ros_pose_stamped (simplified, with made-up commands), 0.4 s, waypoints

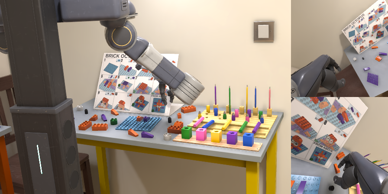R 490 -260 85, 0 0 -100, 91 -41 0, 15, tips 15 25 124, 15 68 125, 6 43 74, -10 40 66, -21 39 59. L 403 319 312, 0 0 -100, -99 17 0, 14, tips 15 -26 124, 15 -68 126, 6 -44 74, -10 -40 66, -21 -39 60. Base. Camera -1179 -675 600, 92 29 -27, 28 -96 -7
right_pose: {position: {x: 0.4898, y: -0.2598, z: 0.0854}, orientation: {x: -0.841, y: -0.541, z: -0.001, w: 0.002}}
right_gripper: {position: 0.0153}
right_thumb: {thumb_x: 0.0148, thumb_y: 0.0255, thumb_z: 0.1241}
right_index: {index_x: 0.0154, index_y: 0.0681, index_z: 0.1255}
right_middle: {middle_x: 0.0065, middle_y: 0.0434, middle_z: 0.0742}
right_ring: {ring_x: -0.0096, ring_y: 0.0404, ring_z: 0.0657}
right_little: {little_x: -0.0210, little_y: 0.0389, little_z: 0.0594}
left_pose: {position: {x: 0.4032, y: 0.3192, z: 0.3123}, orientation: {x: 0.646, y: -0.764, z: 0.002, w: 0.002}}
left_gripper: {position: 0.0144}
left_thumb: {thumb_x: 0.0147, thumb_y: -0.0262, thumb_z: 0.1241}
left_index: {index_x: 0.0148, index_y: -0.0676, index_z: 0.1257}
left_middle: {middle_x: 0.0063, middle_y: -0.0437, middle_z: 0.0739}
left_ring: {ring_x: -0.0097, ring_y: -0.0401, ring_z: 0.0660}
left_little: {little_x: -0.0214, little_y: -0.0388, little_z: 0.0598}
base: {forward: 0.0000, left: 0.0000, turn_left: 0.000}

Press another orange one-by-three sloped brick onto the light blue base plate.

right_pose: {position: {x: 0.5025, y: -0.2807, z: 0.0846}, orientation: {x: -0.938, y: -0.345, z: 0.000, w: 0.001}}
right_thumb: {thumb_x: 0.0149, thumb_y: 0.0251, thumb_z: 0.1239}
right_index: {index_x: 0.0153, index_y: 0.0680, index_z: 0.1254}
right_middle: {middle_x: 0.0065, middle_y: 0.0436, middle_z: 0.0743}
right_ring: {ring_x: -0.0096, ring_y: 0.0405, ring_z: 0.0657}
right_little: {little_x: -0.0207, little_y: 0.0388, little_z: 0.0594}
left_pose: {position: {x: 0.4033, y: 0.3193, z: 0.3122}, orientation: {x: 0.646, y: -0.764, z: 0.002, w: 0.002}}
left_gripper: {position: 0.0145}
left_thumb: {thumb_x: 0.0153, thumb_y: -0.0265, thumb_z: 0.1242}
left_index: {index_x: 0.0147, index_y: -0.0672, index_z: 0.1257}
left_middle: {middle_x: 0.0061, middle_y: -0.0439, middle_z: 0.0737}
left_ring: {ring_x: -0.0098, ring_y: -0.0405, ring_z: 0.0652}
left_little: {little_x: -0.0212, little_y: -0.0388, little_z: 0.0598}
base: {forward: 0.0000, left: -0.0001, turn_left: 0.000}
